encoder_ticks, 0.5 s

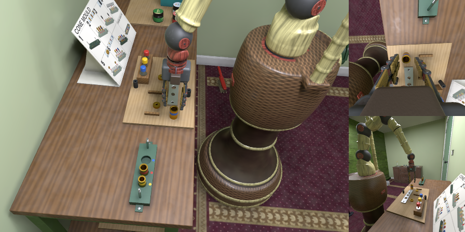R joints -26 13 39 101 2 25 -63, 462 210 109, 1 2 -100, 100 -5 1, 48. Torso joints 267. Base. Camera 487 881 835, -3 -64 -77, -100 -1 5
1757,2194,2496,3202,2066,2337,1330,48,267,0,0,2048

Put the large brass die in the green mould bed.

1762,2204,2504,3201,2056,2323,1335,48,267,0,0,2048
